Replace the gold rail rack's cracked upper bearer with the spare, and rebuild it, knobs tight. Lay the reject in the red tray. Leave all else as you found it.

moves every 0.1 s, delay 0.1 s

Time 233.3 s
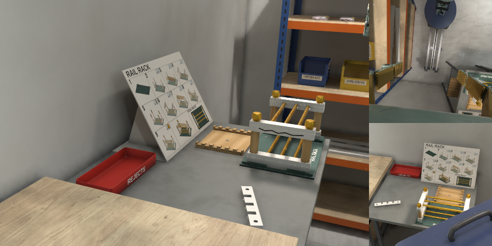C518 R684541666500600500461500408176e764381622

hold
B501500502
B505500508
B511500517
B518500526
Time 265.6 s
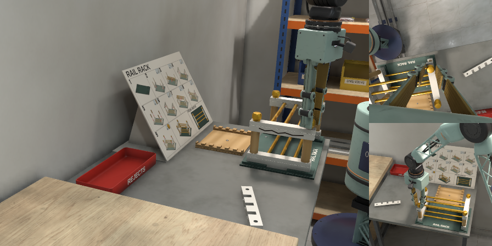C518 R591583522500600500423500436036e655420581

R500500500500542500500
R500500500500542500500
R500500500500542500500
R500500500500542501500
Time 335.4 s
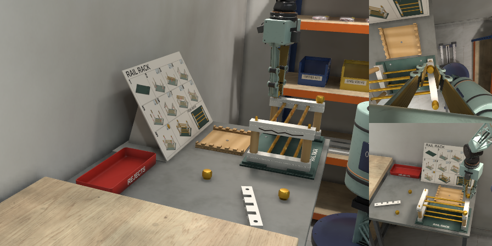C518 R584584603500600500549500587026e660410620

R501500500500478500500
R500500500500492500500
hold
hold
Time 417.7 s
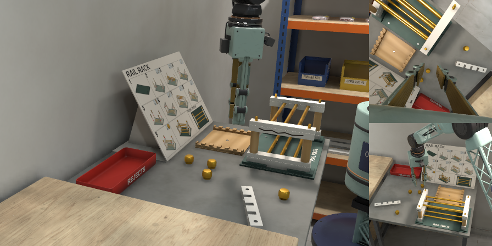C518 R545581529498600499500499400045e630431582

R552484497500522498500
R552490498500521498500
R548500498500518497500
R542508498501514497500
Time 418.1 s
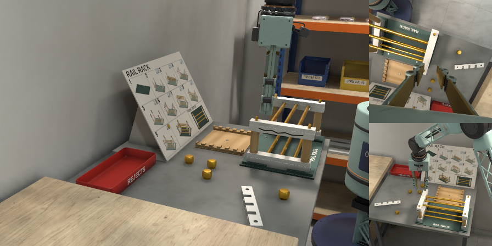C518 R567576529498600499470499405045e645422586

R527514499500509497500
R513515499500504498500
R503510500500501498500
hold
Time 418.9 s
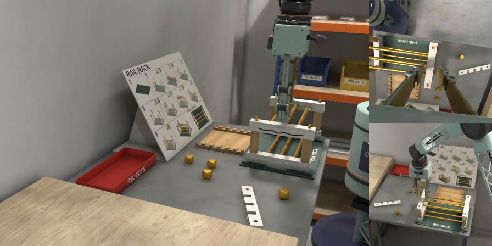C518 R574582529500600500462500408045e646422584

R499517501
R500511500500500500470
R500506500
hold
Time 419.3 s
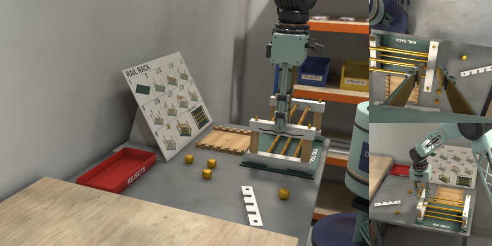C518 R574587529500600500462500408043e643424582

hold
hold
hold
hold
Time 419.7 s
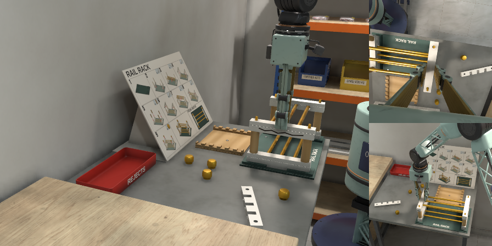C518 R574588529500600500462500408027e643424582

hold
R500492500
R500483500
R499476499
R494477496
R483485490
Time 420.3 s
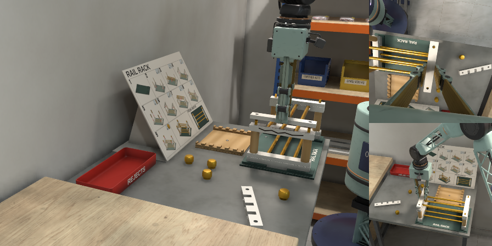C518 R573580529500600500462500408027e647422585

R470495482
R459506475
R453512472
R451516471
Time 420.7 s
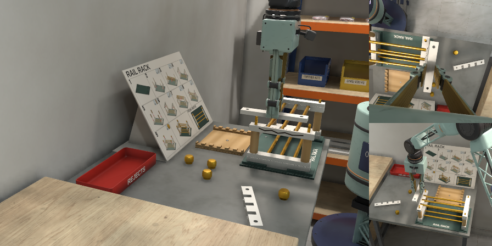C518 R563578522501600501462501408027e640427580

R451518471
R451520471
R451521471
R452522471
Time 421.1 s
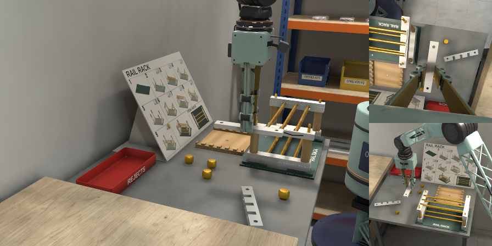C518 R541586507502600502462502408027e620445566

R453523471
R453525472
R453526473
R453527473
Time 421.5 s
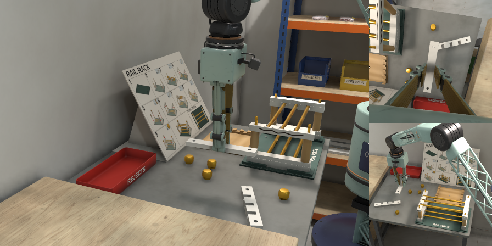C518 R523595494502600502462502408027e605463556

R455529473
R459531475
R465531479
R476528487
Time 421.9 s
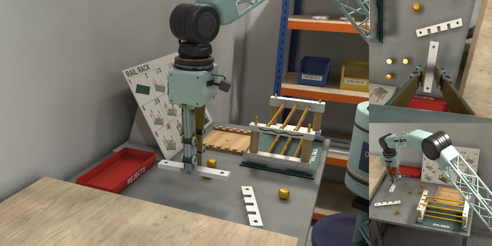C518 R506606483502600502462502408027e593486547

R487521493
R495511498
hold
hold
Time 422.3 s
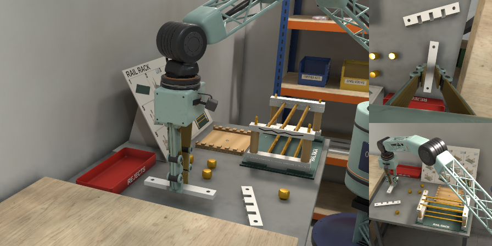C518 R501613480500600500462500408027e591490546

hold
R500508500
R500516500
R499518500
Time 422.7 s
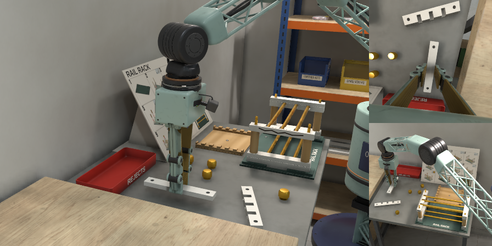C518 R501615480500600500462500408027e591491545

R500512500
R500505500
hold
hold
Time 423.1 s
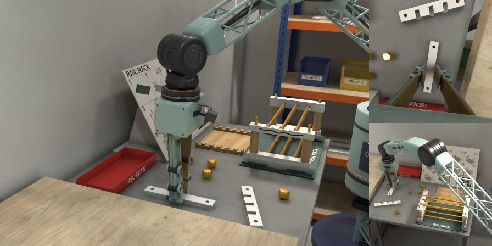C518 R501620480500600500462500408027e590492545

hold
hold
R500500500
hold
hold
R500500500500500500515
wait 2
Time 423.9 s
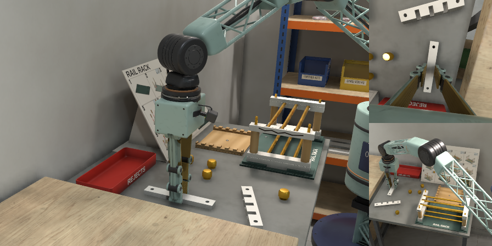C518 R501620480500600500462500408027e590492545

hold
hold
hold
R500497500
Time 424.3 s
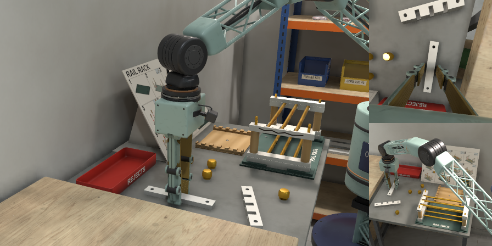C518 R501620480500600500462500408042e590492545

R500489500
R502479502
R508470508500500500503
R516465517
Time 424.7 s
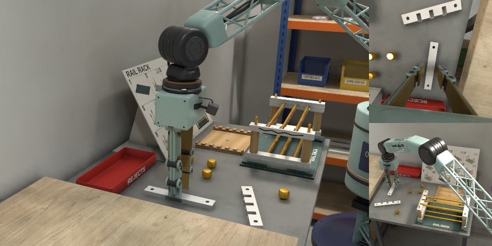C518 R502612481500600500462500408043e592487547

R525463526
R531466532
R535471536
R536474537
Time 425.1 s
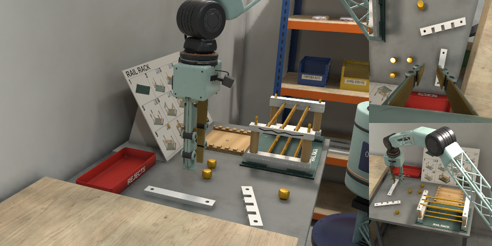C518 R514598494498600499462498408045e603465557

R537476538
R538478539
R538479540
R538481539
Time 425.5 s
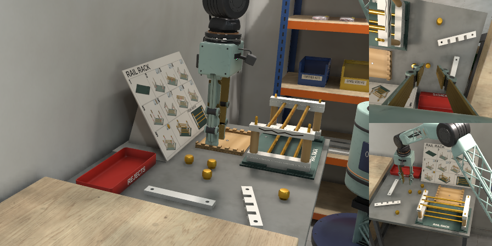C518 R528589511498600498462498408045e615446570

R539482539
R539483539
R539485541
R539486541
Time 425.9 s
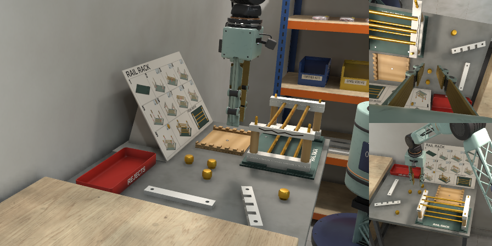C518 R544582529498600498462498408045e629432582

R539486541
R540487541
R540488541
R540490541
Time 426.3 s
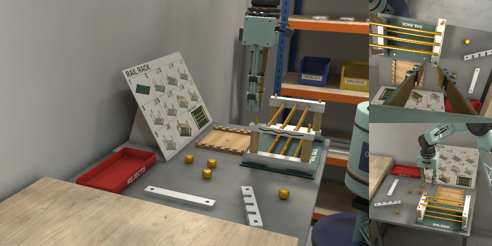C518 R559577547498600498462498408045e643421594

R540490541
R539491542
R540492541
R540494542
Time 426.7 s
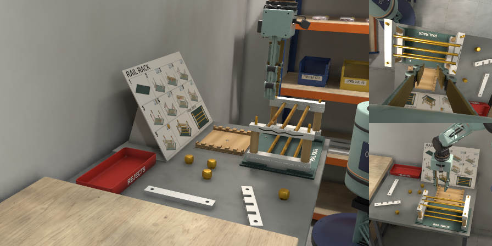C518 R573573563498600498462498408045e654414603

R540496542
R540499542
R540501542
R538507540
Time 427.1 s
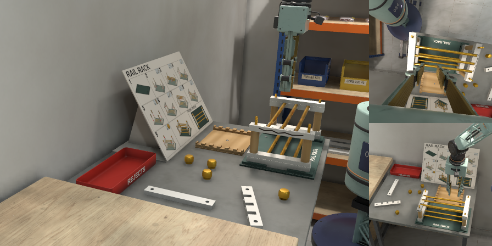C518 R591572583498600498462498408045e672407617

R534514536
R527520528
R515520516
R505516506
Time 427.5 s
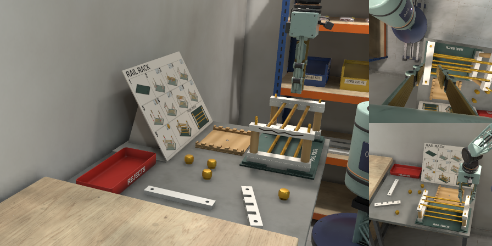C518 R601579596499600498462498408045e676406621

R500509501
hold
hold
R500507500
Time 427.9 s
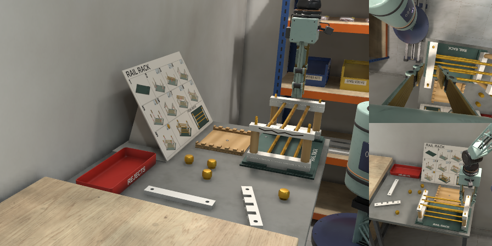C518 R602581596500600500462500408045e674407620

R501514500
R501515500
R501510500500500500470
R500506500
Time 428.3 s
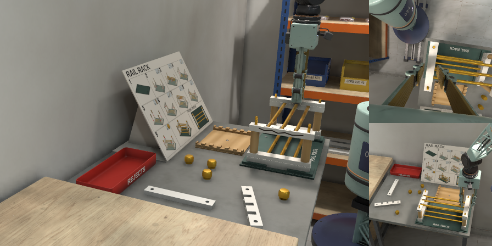C518 R602586596500600500462500408045e670408618

hold
hold
R500500500
hold
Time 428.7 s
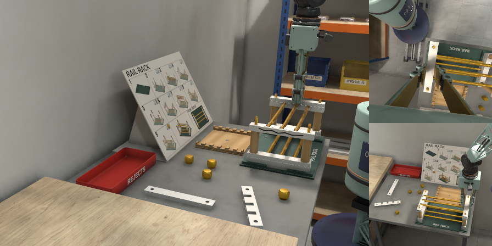C518 R602587596500600500462500408027e668408618

hold
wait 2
R500491500
R499482499
R499473497
